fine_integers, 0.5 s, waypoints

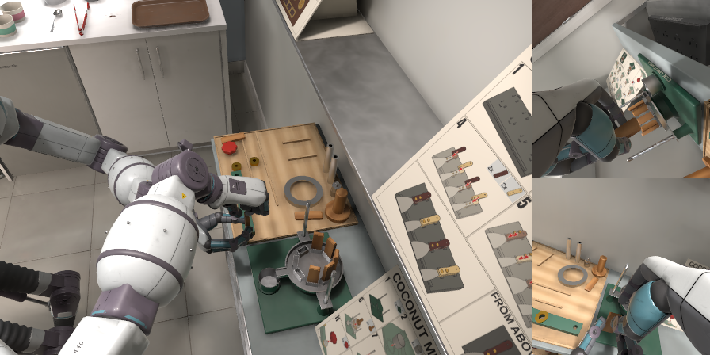R 734 -122 217, 9 17 -98, 99 -13 6, 13, tips 21 34 153, 23 82 155, 8 54 93. L 722 -121 148, 100 -1 0, 1 100 0, 21, tips 22 -37 153, 30 -79 154, 6 -78 154. Base. Camera 633 -705 1027, 16 63 -76, 98 -22 2
73384,-12232,21749,-22962,-20236,-2702,1330,2141,3426,15320,2324,8202,15515,838,5389,9285,72195,-12053,14823,22,15731,-90,2129,2185,-3720,15266,3001,-7935,15417,551,-7843,15417,0,0,0

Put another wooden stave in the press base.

73142,-12062,19857,-23051,-20805,-2162,512,2141,3926,15320,2425,7523,15521,807,5395,9225,72238,-12027,14781,36,15736,-90,657,2240,-4817,15048,2987,-7343,15262,569,-7441,15281,9,-8,3
